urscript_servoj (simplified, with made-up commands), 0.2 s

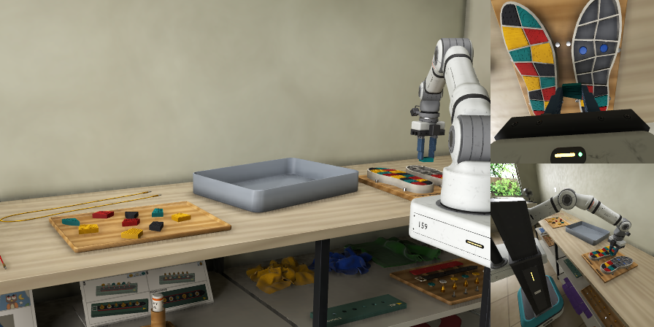R joints 126 57 59 1 64 -31, -349 -573 115, 1 -1 -100, -100 8 -1, 36. Torso joints 507. Base. Camera 1224 1017 492, -47 -86 -19, -88 47 1
servoj([2.1931, 0.9870, 1.0337, 0.0096, 1.1199, -0.5455])
rq_move(171)
set_torso([0.507])
set_base([0.000, 0.000, 0.0000])

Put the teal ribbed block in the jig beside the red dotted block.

servoj([2.2233, 1.0510, 0.9633, 0.0029, 1.1161, -0.6434])
rq_move(180)
set_base([0.000, 0.000, 0.0001])
